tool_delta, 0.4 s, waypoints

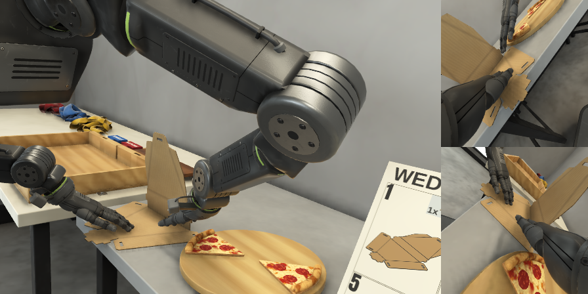R -46 375 740, 0 100 0, -45 0 89, 25, tips 47 87 63, 22 121 81, 3 128 86, -15 122 82, -34 103 71. L -257 405 802, 6 100 2, -93 6 -35, 25, tips 46 -87 63, 23 -120 81, 4 -129 85, -15 -122 81, -34 -104 71. Base. Camera 1190, 1 21 98, 100 -7 0

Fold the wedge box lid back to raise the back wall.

R513541527500500500499t500500500i499500500m500500500r500500500l500500500 L499504509493501500486i500501501m500528521r500500500l500499499 B500500500
